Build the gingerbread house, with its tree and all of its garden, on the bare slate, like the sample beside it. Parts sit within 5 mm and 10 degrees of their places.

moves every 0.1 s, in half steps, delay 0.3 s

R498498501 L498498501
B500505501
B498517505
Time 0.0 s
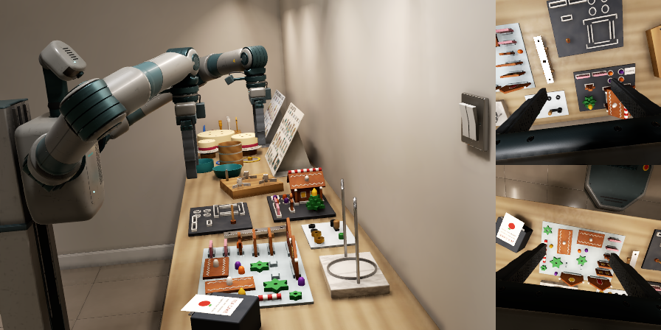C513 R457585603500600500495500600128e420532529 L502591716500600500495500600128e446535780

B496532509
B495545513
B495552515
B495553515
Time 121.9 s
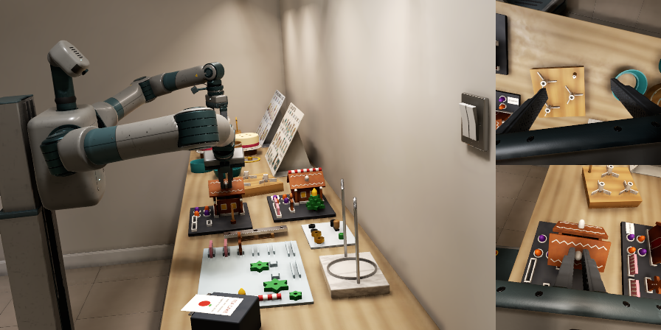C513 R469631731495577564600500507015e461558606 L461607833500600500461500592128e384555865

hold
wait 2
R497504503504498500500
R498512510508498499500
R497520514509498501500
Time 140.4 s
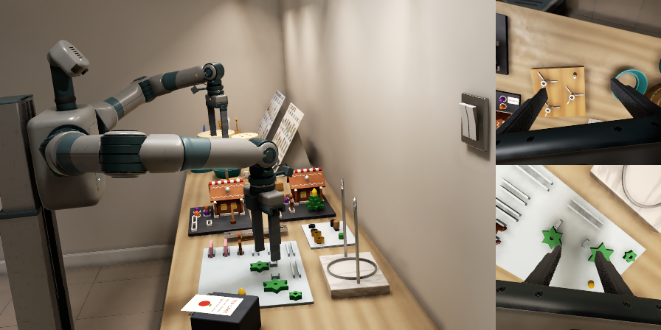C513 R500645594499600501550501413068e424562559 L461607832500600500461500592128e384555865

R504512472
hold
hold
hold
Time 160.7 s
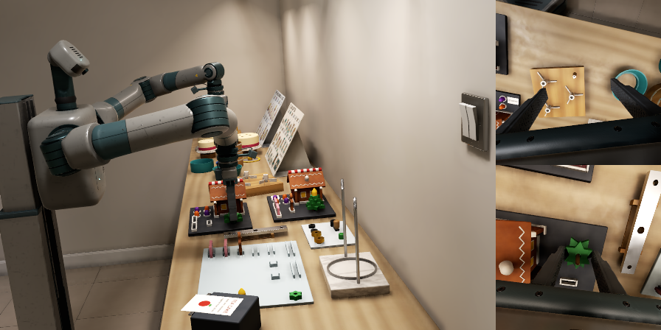C513 R474652708500600500507500400055e467554629 L461607833500600500461500592128e384554865

R495420450
R492426419
R489442390
R488458373
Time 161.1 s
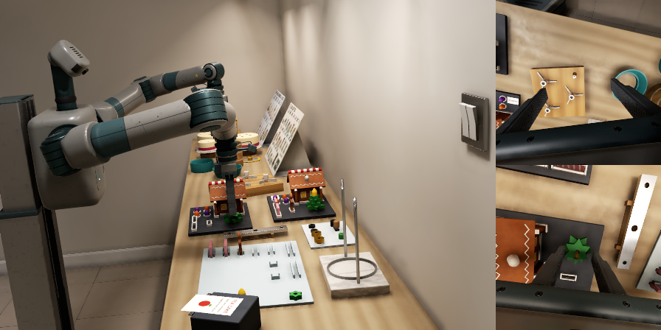C513 R474643706500600500507500400055e464547625 L461607833500600500461500592128e384554865

R488472366e446492375
R488484362e440500377
R488490362498498501500e435506380
R488496362e430520379
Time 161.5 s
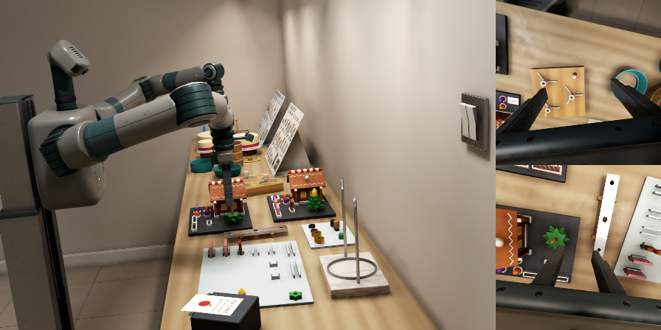C513 R472634688500600500507500400055e456543604 L461607832500600500461500592128e384554865

R486500363e424522384
R486506361e419530389
R488508362e415536394
R488510362e408536399
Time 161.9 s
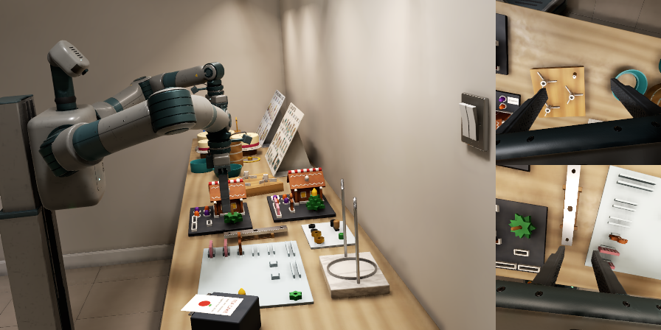C513 R471632664500600500508500400055e444546582 L461607833500600500461500592128e384555865

R486512363
R487514365500498500500
R487516365
R489518364
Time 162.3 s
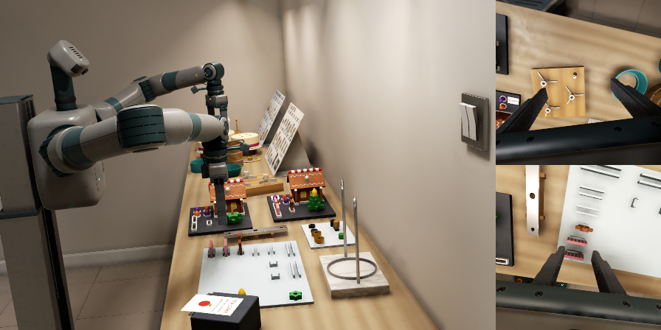C513 R469634640500600500508500400055e427552564 L461607832500600500461500592128e384555865

R489520364e407548443
R489522364e411544452
R487524365
R487526365
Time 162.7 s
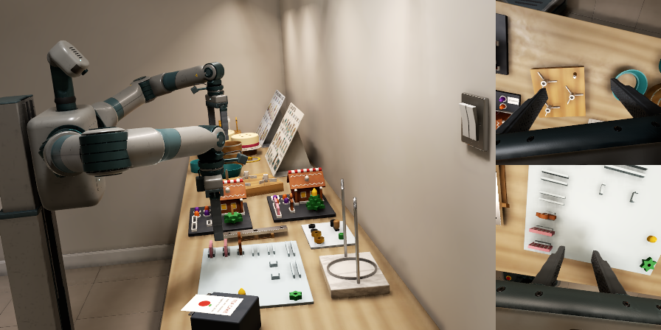C513 R467637617500600501509501400055e409561551 L461607832500600500461500592128e384555865

R488526366497498499500
R487528369
R487528380
R489528396498500501500
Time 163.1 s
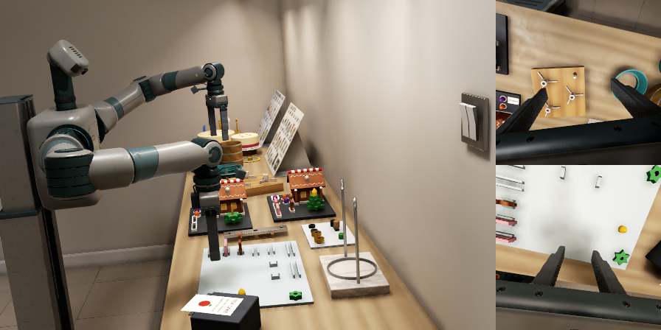C513 R465641593500600501509501400055e393570544 L461607832500600500461500592128e384554865

R494524422
R496518450
R497512471
hold
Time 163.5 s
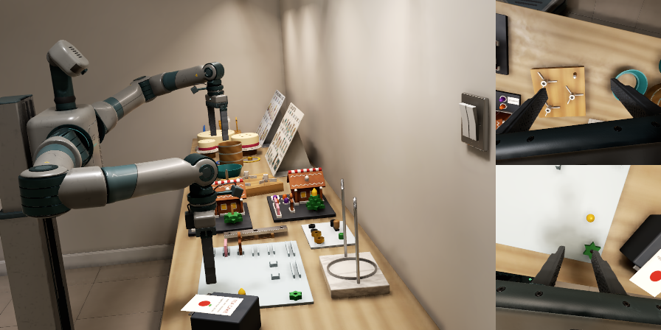C513 R463647573500600501510501401055e384575541 L461607832500600500461500592128e384554865

hold
hold
hold
hold
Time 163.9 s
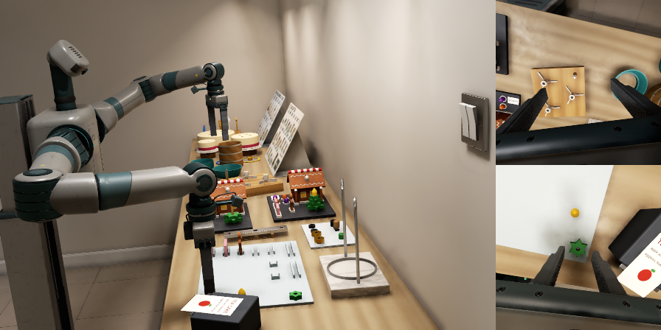C513 R463649568500600500510500401055e383576541 L461607832500600500461500592128e384554864

hold
R498498505
hold
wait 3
R498510501
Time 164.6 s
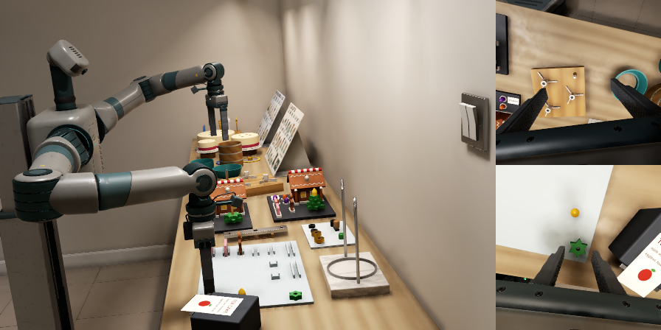C513 R463649568500600500510500401055e383576541 L461607832500600500461500592128e384554864

R498524501
R498538501
R500544500
R499538498
R497528499
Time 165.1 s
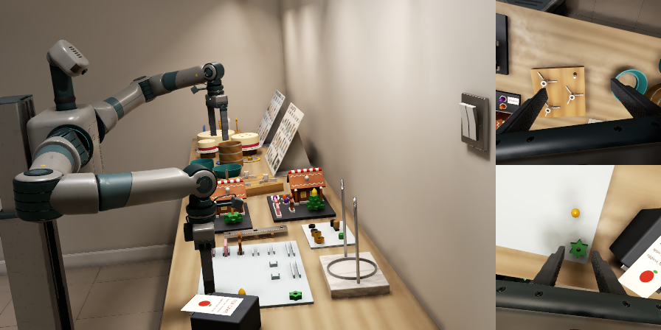C513 R463651568500600500510500401055e383576541 L461607832500600500461500592128e384554864

R498514501
hold
hold
hold
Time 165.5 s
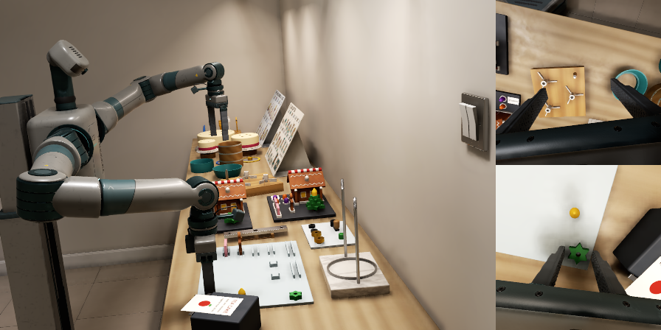C513 R463658568500600500510500401055e384576541 L461607832500600500461500592128e384554864

R498498501500500500497
R498498501500500500496
R498498501500500500497
hold
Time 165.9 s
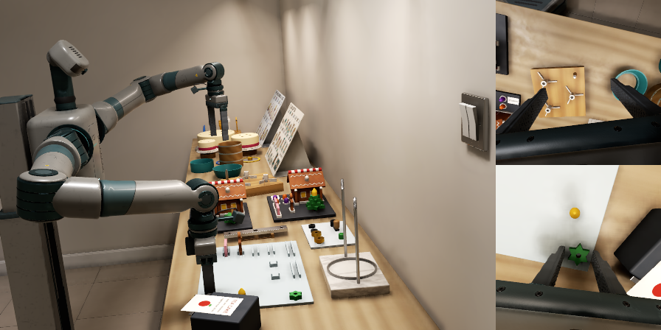C513 R463658568500600500510500401052e384576541 L461607832500600500461500592128e384554865

R497498499500500500497
hold
R498498501499500498497
hold
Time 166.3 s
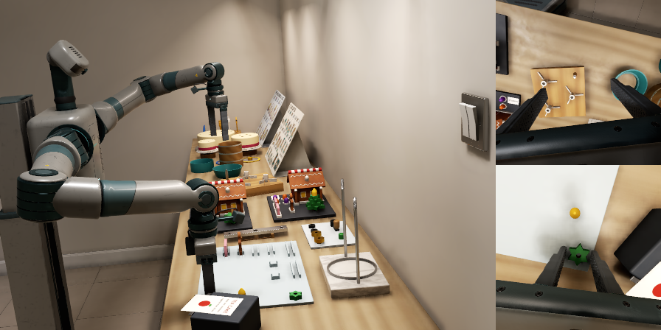C513 R463658568500600500510500401045e384576541 L461607832500600500461500592128e384554864

R498498501500500500497
hold
R500498500500500500497
hold
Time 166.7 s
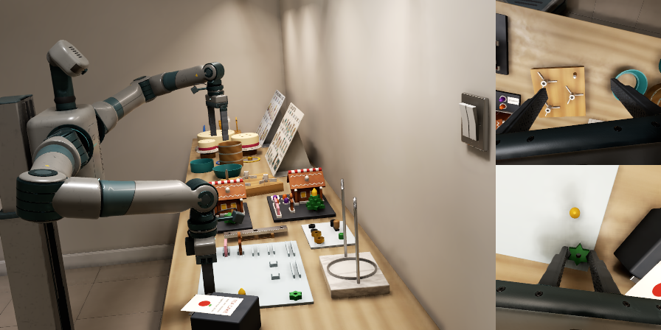C513 R463658568500600500510500401040e384576541 L461607832500600500461500592128e384554864

R498496501
R497482503
R498466512
R501450534500496500500
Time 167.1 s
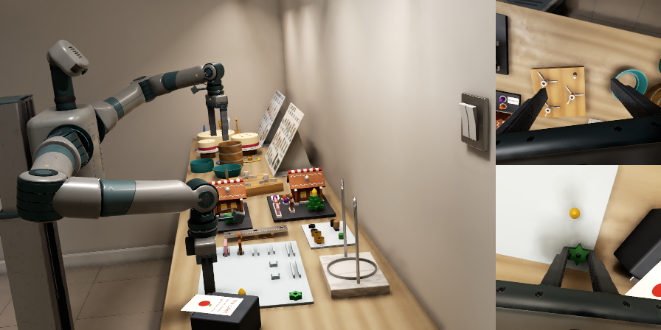C513 R463658568500600500510500401039e384576541 L461607832500600500461500592128e384554864

R503442564500492500500
R506442593500490500500
R507448612500490500500
R508458622500488500500
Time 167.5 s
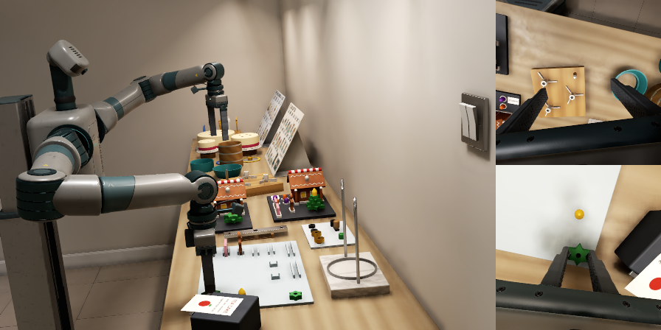C513 R464650575500600500513500401039e385575541 L461607832500600500461500592128e384554864

R506464625501488502500e578458526
R505470628501486502500
R506472630503486501500
R506478630502486499500
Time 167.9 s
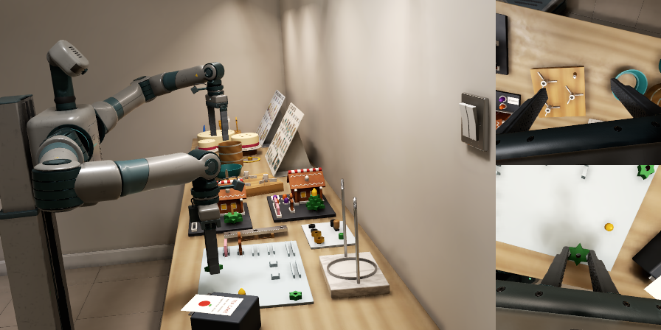C513 R465644593500600499519499402039e396570545 L461607832500600500461500592128e384554864

R508480629502488499500
R508482629502488499500e599456561
R507484631503486501500
R507486631500486500500
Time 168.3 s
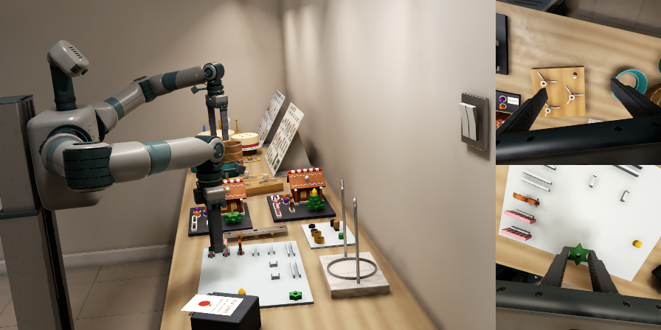C513 R467640616500600499527499404039e412563552 L461607832500600500461500592128e384555864

R507486631500486500500
R507488631502488499500e597466592
R507488631503488501500e592468596
R508490629503488501500e588474602
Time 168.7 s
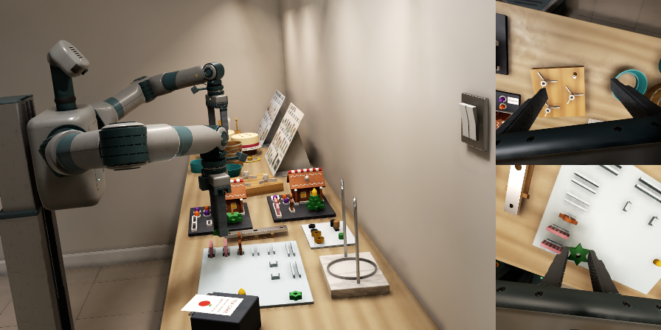C513 R469637641500600499535499406039e430555565 L461607832500600500461500592128e384555864

R508492629502486499500e583480606
R509494631502486499500e577482613
R507494631502486499500e572486615
R506496630502488499500e565490620
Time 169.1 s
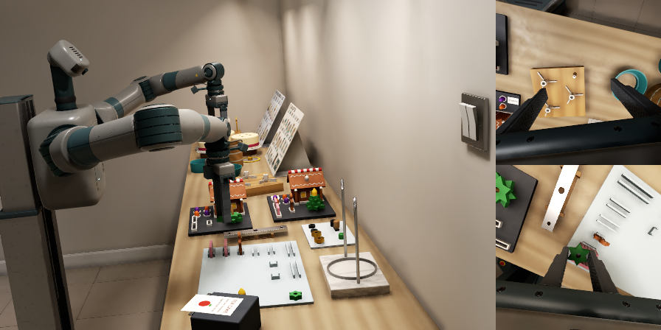C513 R470636661500600499541500409039e445550582 L461607832500600500461500592128e384554865

R506496630502488499500e559494621
R507500627502486499500e551496624
R508502622502486499500
R506504608502488499500
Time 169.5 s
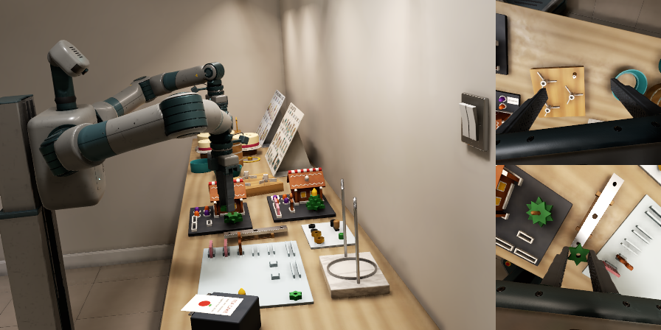C513 R472635684500600499548500413039e457547603 L461607833500600500461500592128e384554865

R504506587502492499500
R503506559502494499500
R502506536
hold
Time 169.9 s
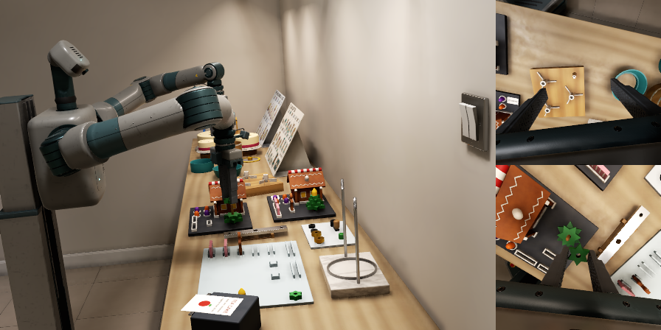C513 R473636704500600499555500416039e464548622 L461607833500600500461500592128e384555865

R500502504
hold
hold
hold
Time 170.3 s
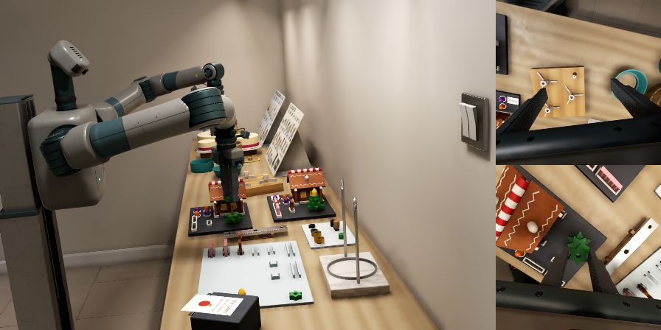C513 R474637709500600500556500417039e465549627 L461607833500600500461500592128e384554865

hold
hold
R498498494
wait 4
R499510498
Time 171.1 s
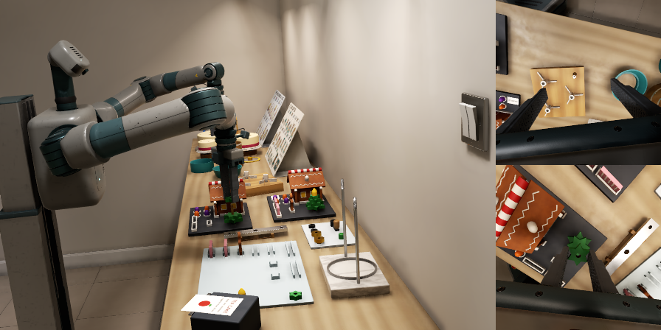C513 R474637708500600500556500417039e465549626 L461607833500600500461500592128e384554865

R498520501
R497528499
R499528498
R499534498
R497540499
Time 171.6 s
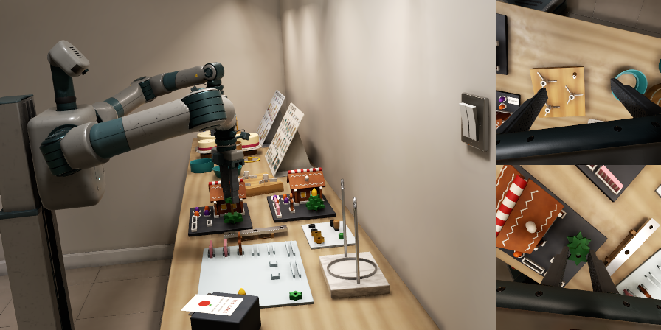C513 R474640709500600500556500417039e465551627 L461607833500600500461500592128e384555865

R497538499
R499530498499500498500
R499518498
hold
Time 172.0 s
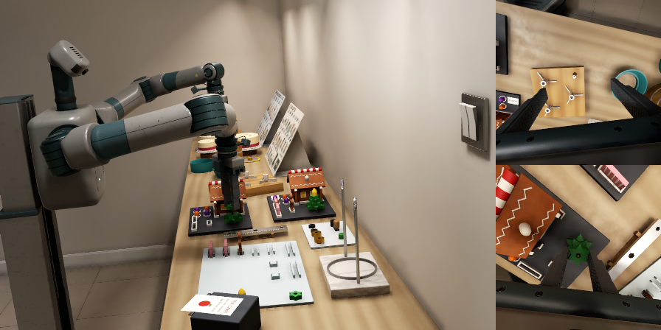C513 R474646709500600500556500417039e466555627 L461607833500600500461500592128e384555865

hold
hold
R497500499500500500509
hold
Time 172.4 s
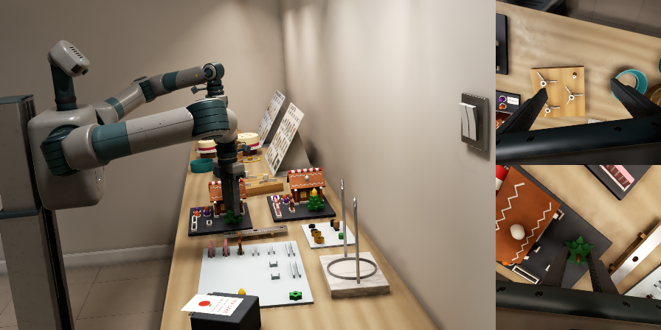C513 R474649709500600500556500417039e467556628 L461607833500600500461500592128e384554865

hold
R498498496
R498488496
R498472496
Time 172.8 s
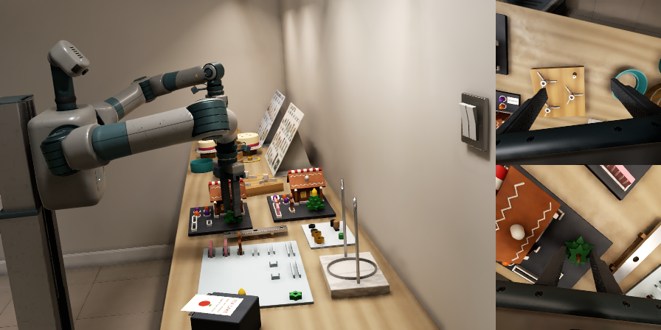C513 R474649709500600500556500417048e467556628 L461607833500600500461500592128e384555865

R501452487e492472486
R509438468e486462471
R515436437500502500500
R526444405
R531458381501504502500
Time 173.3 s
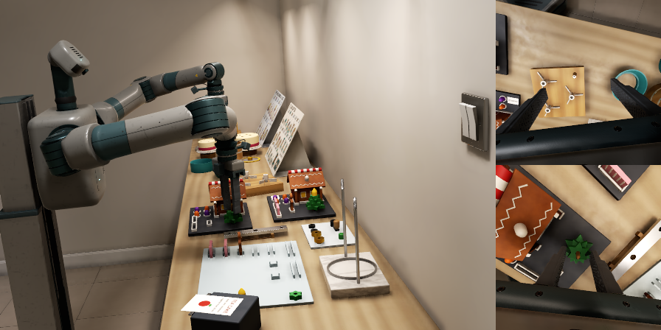C513 R474644708500600500556500417048e466552625 L461607833500600500461500592128e384554865

R535472371
R535482366500504500500e456502393
R535490366500504500500e453508398
R535494364498504501500e451512403
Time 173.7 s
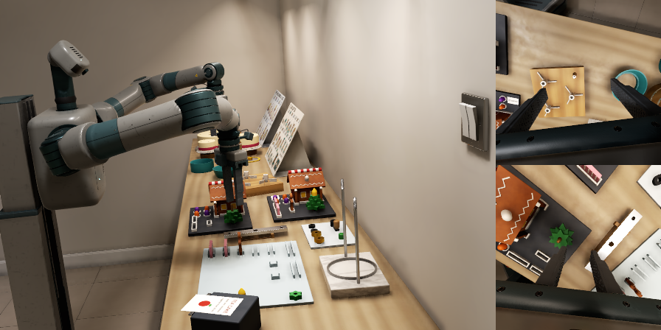C513 R479635692500600500555500416048e460549608 L461607832500600500461500592128e384554865

R535500364498504501500e448516407
R536504364500504500500e448518416
R537506365499504498500
R537506365499504498500
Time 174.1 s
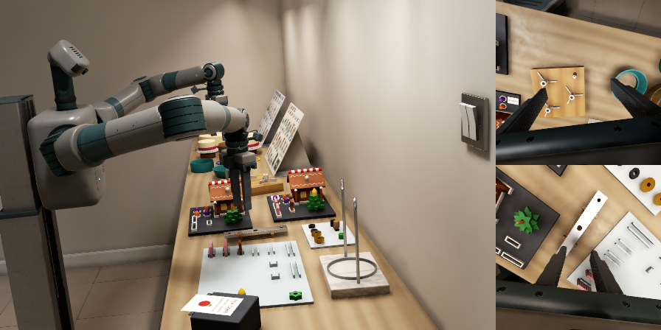C513 R486634666500600500553500415048e451550590 L461607833500600500461500592128e384555865

R535508366497504499500
R535512364498504501500
R535512366500504500500e454522447
R535514366500504500500e460522456
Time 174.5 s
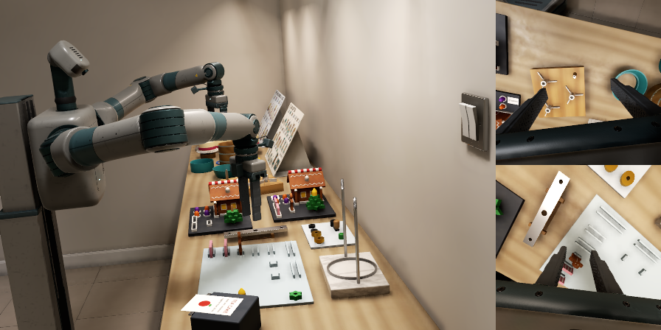C513 R492635645500600500551500414048e441554576 L461607832500600500461500592128e384555865

R535514366499504498500e462518461
R535518366497504499500e470520469
R535518366497504499500e474522474
R536520368497504499500e482520482
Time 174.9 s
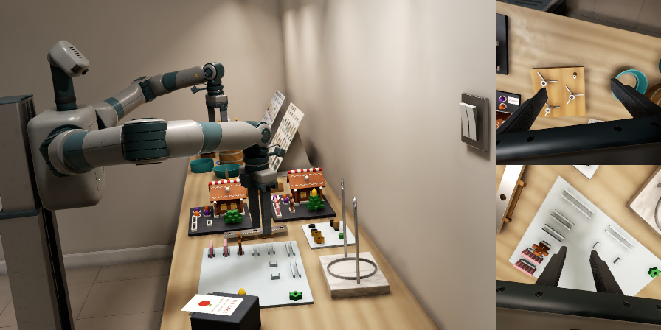C513 R499638619500600501549501413048e433558567 L461607832500600500461500592128e384555865

R536522368499504498500e486516486
R535522371499504498500e495516493
R535524371499504498500
R531524381
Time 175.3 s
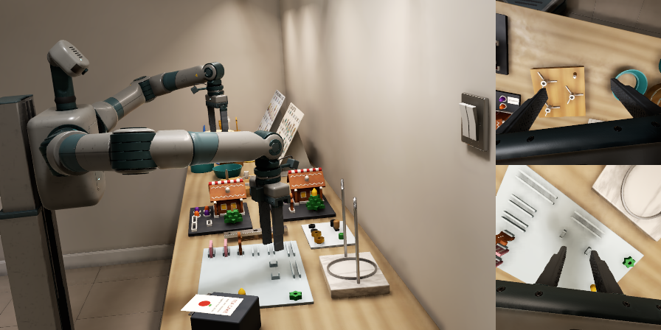C513 R505641599500600500547500412048e428562563 L461607832500600500461500592128e384555865

R526524396497502499500
R522520422497502499500
R513516449
R508510473
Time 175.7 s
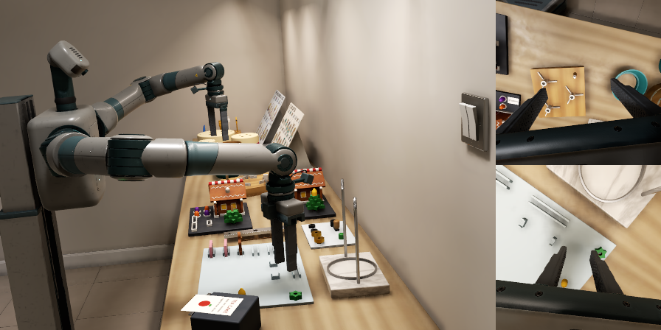C513 R511645577500600501545501411048e428565562 L461607832500600500461500592128e384555865

hold
hold
hold
R498498501
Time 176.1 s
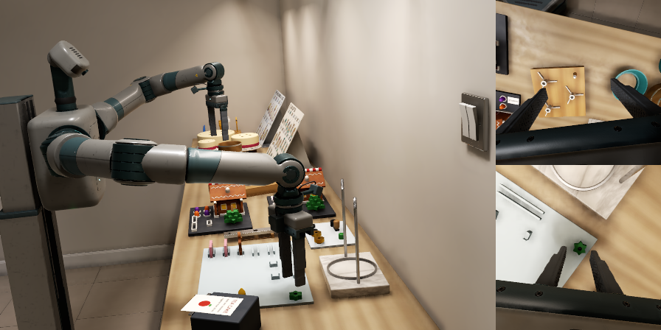C513 R514649568500600500544500410048e430567563 L461607832500600500461500592128e384555865

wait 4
R497498503
hold
hold
hold
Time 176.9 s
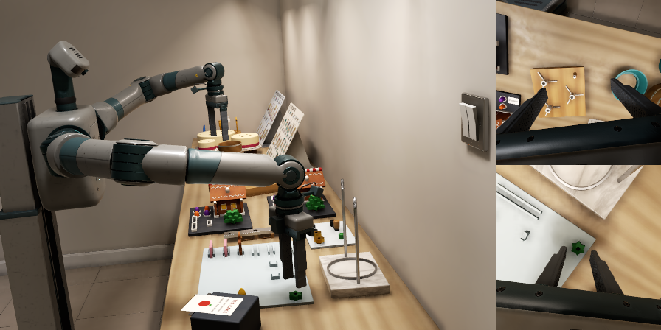C513 R514649568500600500544500410048e430567563 L461607832500600500461500592128e384555865

R498510501500500500497
R500522500500502500496
R499538498500502500497
R499544498
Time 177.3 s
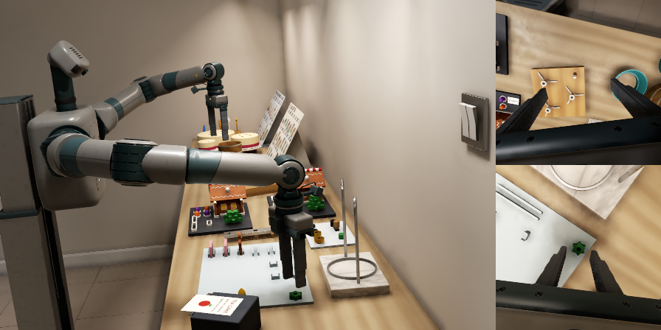C513 R514649568500600500544500410045e430567563 L461607832500600500461500592128e384555865

R497540499
R498528501
R498514501
R498504501
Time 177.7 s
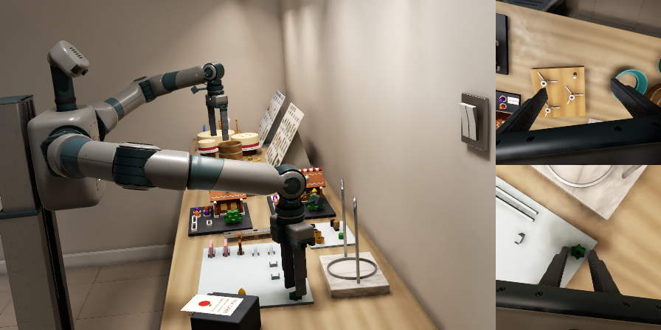C513 R514656568500600500543500410042e431570563 L461607832500600500461500592128e384555865

hold
hold
R498498501502500499497
R498498501502500499496
R497498499500500500497
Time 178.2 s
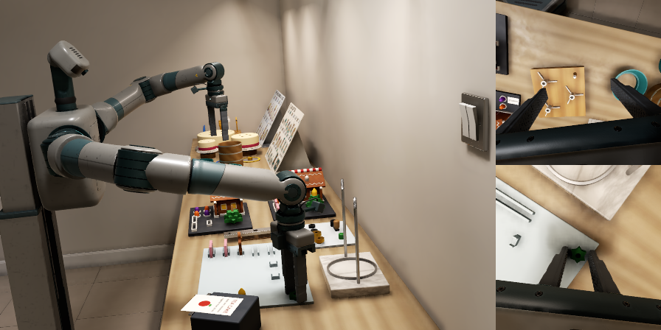C513 R514658568500600500543500410042e431571564 L461607832500600500461500592128e384555865

hold
R498498501500500500497
hold
R498498501500500500497
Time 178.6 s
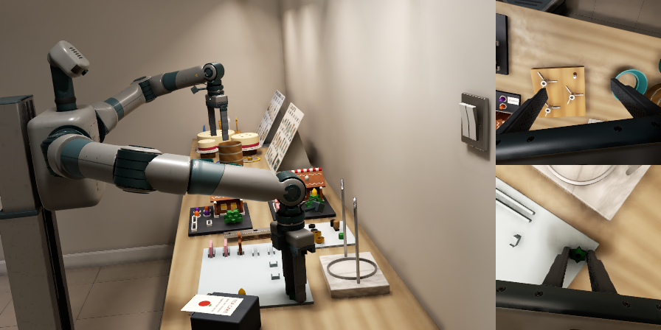C513 R514658568500600500543500410036e431571563 L461607832500600500461500592128e384555865

hold
R498498501500500500497
hold
R498494501
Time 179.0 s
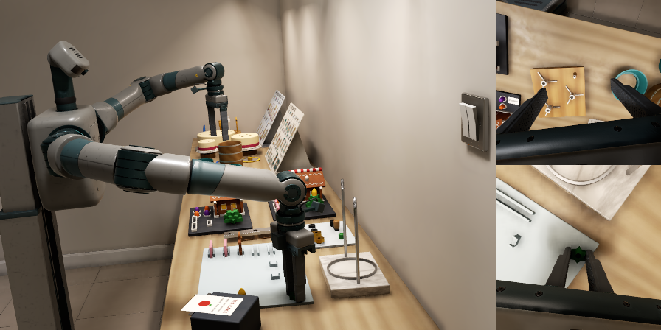C513 R514658568500600500543500410029e431571564 L461607832500600500461500592128e384555865

R495482504
R493466514
R486454540500502500500
R479446569500506500500e492466497
R471448597500508500500
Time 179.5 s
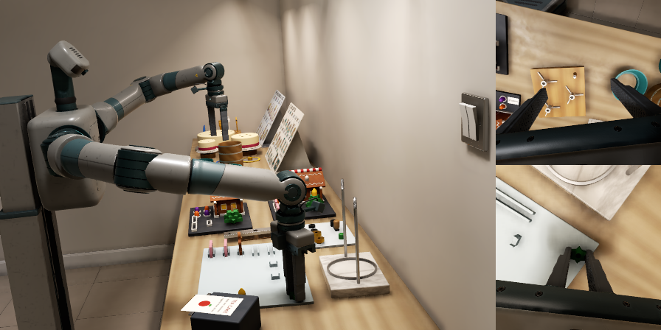C513 R514657569500600500543500410029e430570563 L461607832500600500461500592128e384555865

R467454613500508500500
R462462622500510500500
R462468626500510500500
R462472626501510502500
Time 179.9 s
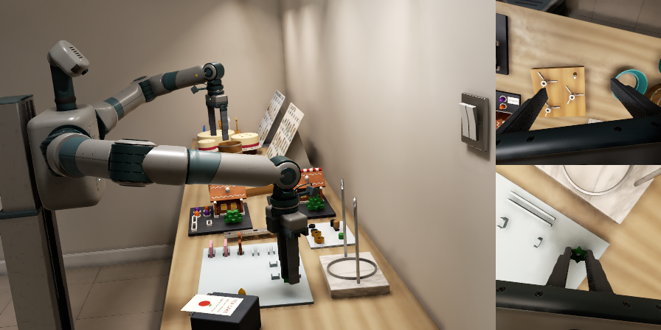C513 R510649581500600500540500409029e428565562 L461607832500600500461500592128e384554865

R462474628501510502500e525478524
R462476628501510502500e529476529
R460480629503510501500e537476537
R460482629503510501500
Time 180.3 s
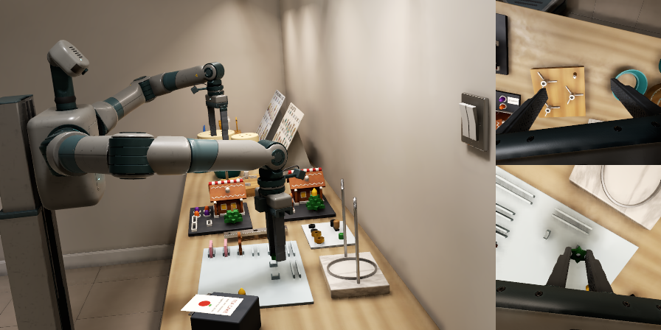C513 R504643603500600499535499406029e430561564 L461607832500600500461500592128e384554865

R460482629502510499500
R460484629500510500500
R460484629500510500500
R460486629501510502500e553476565
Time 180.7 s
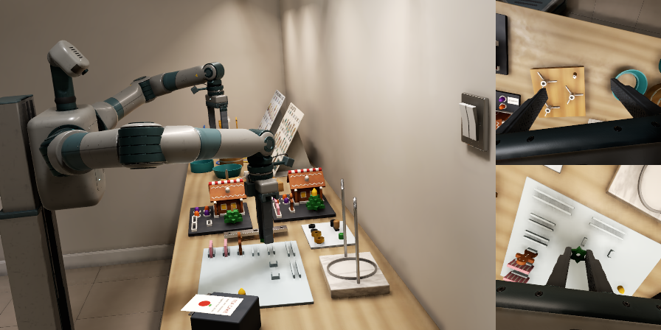C513 R498640625500600500529500404029e436557570 L461607832500600500461500592128e384555865

R462488626503510501500e553476571
R462488626503508501500
R460490629502510499500
R460490629500510500500
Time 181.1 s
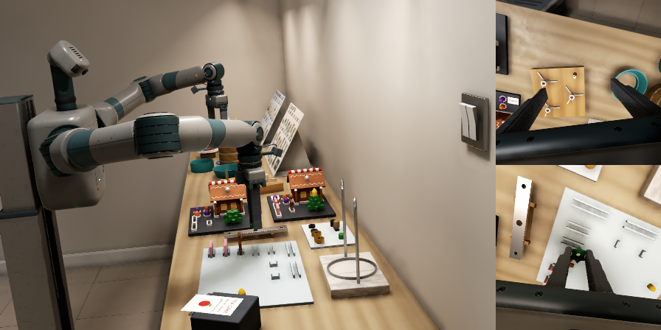C513 R491638648500600499523499403029e445553581 L461607832500600500461500592128e384554865

R460492629500510500500e554484599
R460494627501510502500e549482603
R462494628503510501500e545482609
R462496626502510499500
